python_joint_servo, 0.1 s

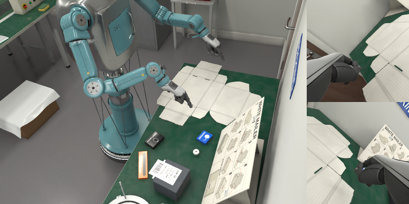R joints 29 31 -39 102 8 -72 49, 522 -212 894, 8 -1 -100, 99 -12 8, 0, tips 34 79 93, 21 106 124, 5 40 64. L joints 31 22 -26 88 18 -63 19, 573 213 894, 9 -1 -100, -99 12 -9, 0, tips 33 -80 93, 21 -106 124, 5 -40 64. Torso joints 385. Base. Camera 907 -1127 1880, -36 62 -69, 91 41 -10
right.servo_j([0.499, 0.535, -0.683, 1.780, 0.145, -1.264, 0.860])
right.gripper.move(0.000)
right.move_thumb(0.034, 0.079, 0.093)
right.move_index(0.021, 0.106, 0.124)
right.move_middle(0.005, 0.040, 0.064)
left.servo_j([0.534, 0.388, -0.462, 1.540, 0.313, -1.092, 0.333])
left.gripper.move(0.000)
left.move_thumb(0.033, -0.080, 0.093)
left.move_index(0.021, -0.106, 0.124)
left.move_middle(0.005, -0.040, 0.064)
torso.move(0.385)
base.move(0.000, 0.000, 0.000)

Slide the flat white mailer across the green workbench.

right.servo_j([0.490, 0.525, -0.667, 1.779, 0.138, -1.265, 0.845])
left.servo_j([0.529, 0.388, -0.456, 1.543, 0.312, -1.091, 0.329])
left.move_thumb(0.033, -0.079, 0.092)
torso.move(0.382)
